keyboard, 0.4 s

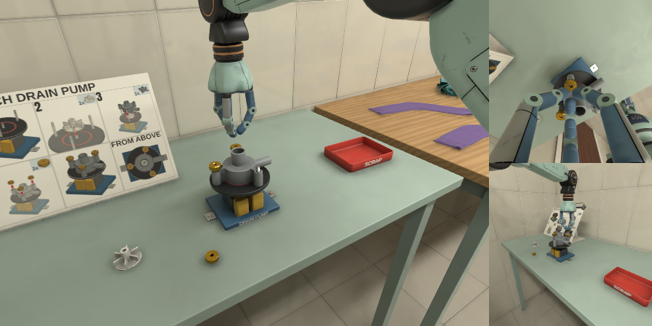R -35 247 571, 0 100 -1, 75 -1 -66, 7, tips 0 -12 147, 10 6 146, -10 5 146. Camera 422, -2 51 86, 100 5 0

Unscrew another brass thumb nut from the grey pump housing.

> f22 s1
